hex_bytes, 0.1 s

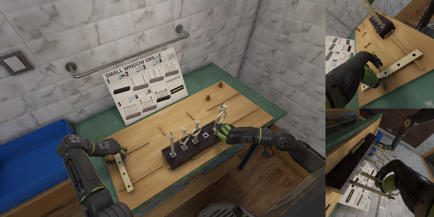R 181 589 404, -53 20 82, -85 -6 -53, 5, tips 15 36 124, 23 55 126, 5 55 125, -10 42 56, -22 42 51. L -266 669 314, -1 100 1, -88 0 -47, 37, tips 15 -21 124, 23 -73 126, 6 -73 125, -10 -40 66, -22 -39 60. Base. Camera 731, -7 74 66, 100 10 0

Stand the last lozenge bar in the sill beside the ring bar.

7FE86385F800800800FFF8008008008008008008008008008008008008008008008008008008008008009C4800800800800800800800800800800800800800800800800800800
